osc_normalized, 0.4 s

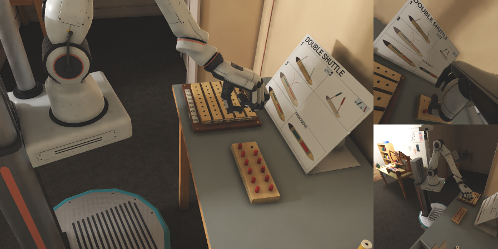R 542 -184 132, 6 -30 -95, 82 -53 22, 9, tips 24 45 155, 25 89 156, 9 61 105, -14 57 94, -30 55 84. Camera -36 -864 834, 35 67 -66, 89 -46 2

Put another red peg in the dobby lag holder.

[-0.276, -0.196, -0.242, -0.133, 0.319, -0.145, 0.86, 0.000, 0.000, 0.000, 0.000, 0.000, 0.000, 0.000, 0.000, 0.000, 0.000, 0.000, 0.000, 0.000, 0.000, 0.000]
